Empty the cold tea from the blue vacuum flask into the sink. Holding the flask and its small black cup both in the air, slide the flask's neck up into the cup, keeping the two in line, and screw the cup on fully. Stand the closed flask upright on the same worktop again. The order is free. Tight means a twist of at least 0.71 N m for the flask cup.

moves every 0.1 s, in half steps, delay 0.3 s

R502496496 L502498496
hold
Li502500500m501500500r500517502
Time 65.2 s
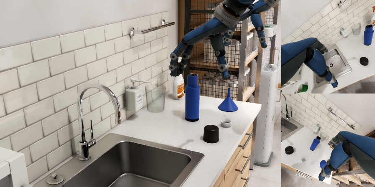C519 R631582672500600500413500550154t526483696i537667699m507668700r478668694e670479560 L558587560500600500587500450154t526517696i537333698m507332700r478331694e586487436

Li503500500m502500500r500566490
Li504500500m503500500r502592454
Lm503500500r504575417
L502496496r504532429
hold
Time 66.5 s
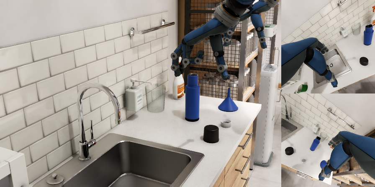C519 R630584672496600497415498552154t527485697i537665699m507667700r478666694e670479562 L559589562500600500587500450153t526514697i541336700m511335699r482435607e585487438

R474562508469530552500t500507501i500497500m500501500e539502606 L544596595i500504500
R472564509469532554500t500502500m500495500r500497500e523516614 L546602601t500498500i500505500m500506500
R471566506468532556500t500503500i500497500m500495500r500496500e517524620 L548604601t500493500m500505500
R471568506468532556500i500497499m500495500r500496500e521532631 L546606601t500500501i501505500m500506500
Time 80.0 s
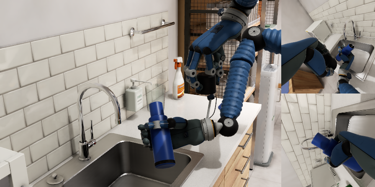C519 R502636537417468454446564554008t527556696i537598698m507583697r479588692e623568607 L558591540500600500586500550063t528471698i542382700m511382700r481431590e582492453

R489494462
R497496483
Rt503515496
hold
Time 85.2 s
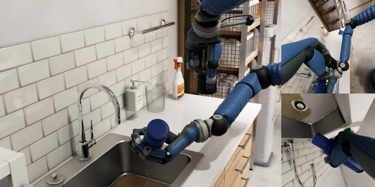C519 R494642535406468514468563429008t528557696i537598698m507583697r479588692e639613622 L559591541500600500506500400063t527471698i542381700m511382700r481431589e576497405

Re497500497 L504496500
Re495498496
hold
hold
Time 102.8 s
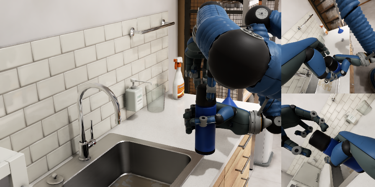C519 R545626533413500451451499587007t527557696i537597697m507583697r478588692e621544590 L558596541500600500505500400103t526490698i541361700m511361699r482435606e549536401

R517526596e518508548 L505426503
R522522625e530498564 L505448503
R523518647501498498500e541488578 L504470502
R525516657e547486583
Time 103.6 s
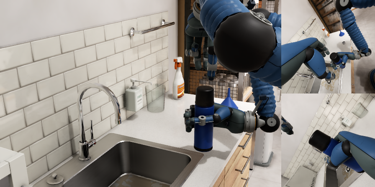C519 R549635562414499449449499586007t527557696i537597697m507583697r478588692e627546605 L559579541500600500505500400103t526490698i541361700m511361699r482435606e552530403

R525520652500502496500e549502566 L504496500
R524526639e541512559
R520536610e527528546
R514544579502502496500e511542529
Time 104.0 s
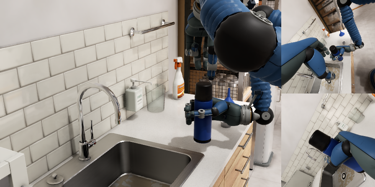C519 R553638586414499449449499586007t527557696i537597697m507583697r478588692e635545617 L559579541500600500505501400103t526490698i541361700m511361699r482435606e552530403

R510548544e499550517
R505546522e492552507
R504538506e490546502
R502526501e490534498
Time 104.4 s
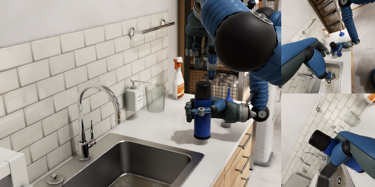C519 R555645601415499448448500585007t527557696i537597697m507583697r478588692e638549623 L559578542500600500505500400103t526490698i541361700m511361699r482435606e552530403

R502514496e493524497
R501506498e494514495
hold
hold
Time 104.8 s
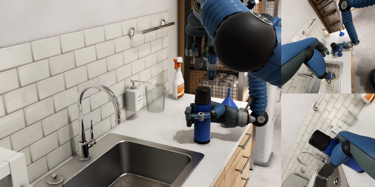C519 R556650602414499449449499586007t527557696i537597697m507583697r478588692e637555624 L559578541500600500505500400103t526490698i541361700m511361699r482435606e552530403

R503500499
hold
hold
hold
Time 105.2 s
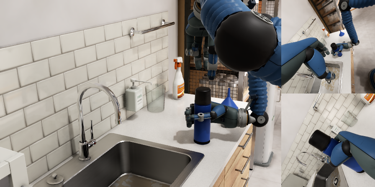C519 R555651602414500449449499586007t528557696i537597697m507583697r478588692e637554624 L559578541500600500505500400103t526490698i541361700m511361699r482435606e552530403

hold
hold
hold
hold
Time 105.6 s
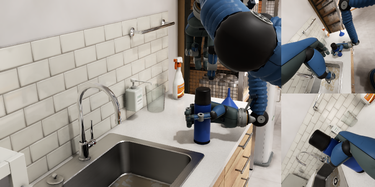C519 R555651602414501449449499586007t528557696i537597697m507583697r478588692e637554624 L559578541500600500505500400103t526490698i541361700m511361699r482435606e552530403

R503496499501500498500
hold
Rt500513497
hold
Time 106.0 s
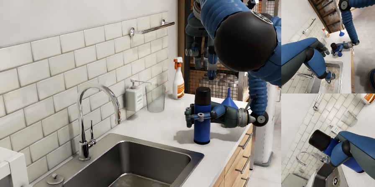C519 R556651602414501449449499586007t528557696i537597697m507583697r478588692e637554624 L559578541500600500505500400103t526490698i541361700m511361699r482435606e552530403

hold
R503496499501500498500
hold
hold
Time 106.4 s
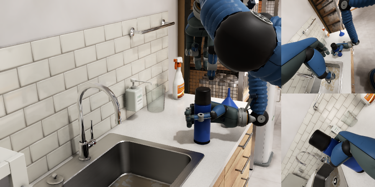C519 R556651602414501449449500586007t527556696i537597697m507583697r478588692e637554624 L559578541500600500505500400103t526490698i541361700m511361699r482435606e552530403

hold
R503496499501500498500
hold
hold
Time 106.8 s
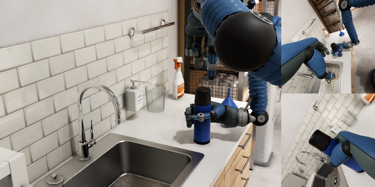C519 R555651602414502449449500586007t526556696i537597697m507583697r478588692e637553624 L559578541500600500505500400103t526490698i541361700m511361699r482435606e552530403

hold
R503496499500500500500t502510498i500495499r500500501
Rt500503499i500499500r500500501
Rt500499500i500501500m500501500r500501500
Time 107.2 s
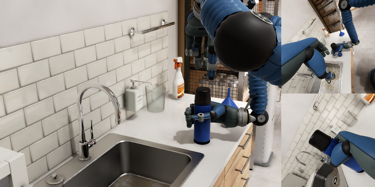C519 R555651602414502449449500586007t526556696i537597697m507583697r478588692e637553623 L559578541500600500505500400103t526490698i541361700m511361699r482435606e552530403

Rt500498500i500502500m500503500r500502499
Rt500498500i500503500m500504500r500503499
Rt500497500i500504500m500506500r500505500
Rt501485501i500516501m500523502r500517501
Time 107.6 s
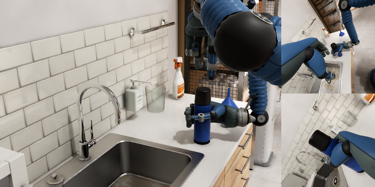C519 R556651602414501449449500586014t526553696i537600698m507584697r478590692e637553624 L559578541500600500505500400103t526490698i541361700m511361699r482435606e552530403

Rt501478501i500525502r501516501
Rt500485501i500521501m500516501r501514501
Ri500506500m500512501r500512501
Ri500495500
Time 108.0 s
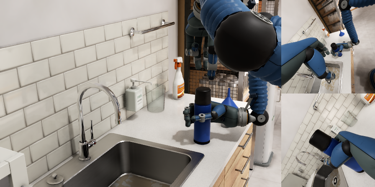C519 R555651602414502449449500586053t527535697i537621699m507607698r478607693e637553624 L559578541500600500505500400103t526490698i541361700m511361699r482435606e552530403

Rt500501500i500492500
R504498500499500502500t500496500i500499500m500507500r500507500
R507500503498500504500t500487500i500510500m500515500r500515500
R513502506497500505500t500479500i500519500m500520500r500518500
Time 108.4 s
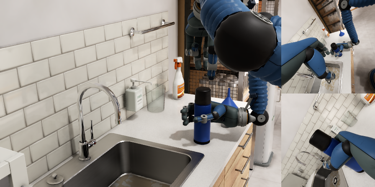C519 R555651602414502449449500586059t526532698i537620699m507616699r478617694e637553623 L559578541500600500505500400103t526490698i541361700m511361699r482435606e552530403

R519502511t500480500i500519500m500520500r500519500
R525500514t500487500i500512500m500512500r500513500
R526498514
R529498513r500502500
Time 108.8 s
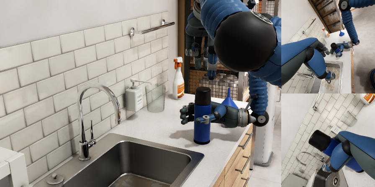C519 R557651603414500449449500586103t526510698i537640699m507640699r478640694e637555625 L559578541500600500505500400103t526490698i541361700m511361699r482435606e552530403

R529498513
R529498513
R528498515
R528498515
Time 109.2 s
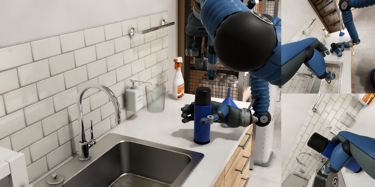C519 R561651605414499449449500586109t526507698i537642699m507642699r478643694e639555627 L559578541500600500505500400103t526490698i541361700m511361699r482435606e552530403

R528498515
R530498516
R530496516
R534494518
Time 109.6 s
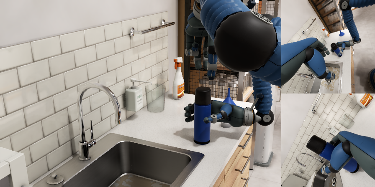C519 R565651608414499449449500586109t526507698i537642699m507642699r478643694e641555629 L559578541500600500505500400103t526490698i541361700m511361699r482435606e552530403

R546488525e514496513
R561482535
R575472543
R585462550
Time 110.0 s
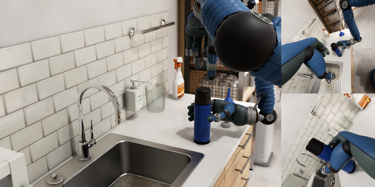C519 R569651610414499449449500586109t526507698i537642699m507642699r478643694e643555631 L559578541500600500505500400103t526490698i541361700m511361699r482435606e552530403

R594446554e583456558
R598434556e594444559
R590432553
R576440541e579450539
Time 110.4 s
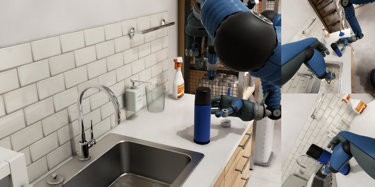C519 R583645619414500449449500586109t526507698i537642699m507642699r478643694e649550635 L559578541500600500505500400103t526490698i541361700m511361699r482435606e552530403

R547460526e557470529
R525476512
R510490502
hold
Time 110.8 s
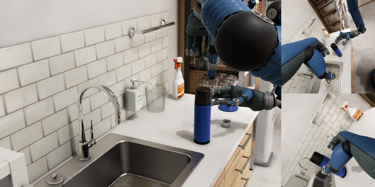C519 R594637625414500449449500586110t526507698i537642699m507642699r478643694e663541642 L559578542500600500505500400103t526490698i541361700m511361699r482435606e552530403

hold
hold
hold
hold
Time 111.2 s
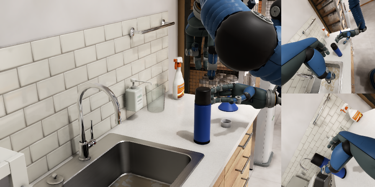C519 R595637625414499449449500586110t526507698i537642699m507642699r478643694e665541644 L559578542500600500505500400103t526490698i541361700m511361699r482435606e552530403

R500496496
hold
hold
R501496494
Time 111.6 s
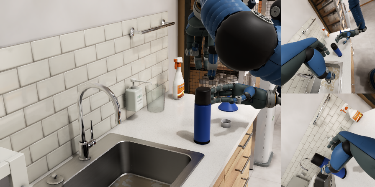C519 R595637625414499449449500586110t526507698i537642699m507642699r478644694e665541644 L559578542500600500505500400103t526490698i541361700m511361699r482435606e552530403

hold
hold
hold
hold
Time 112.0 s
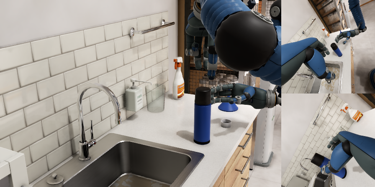C519 R594637625414499449449500586110t526507698i537642699m507642699r478643694e665541644 L559578542500600500505500400103t526490698i541361700m511361699r482435606e552530403

hold
hold
hold
hold
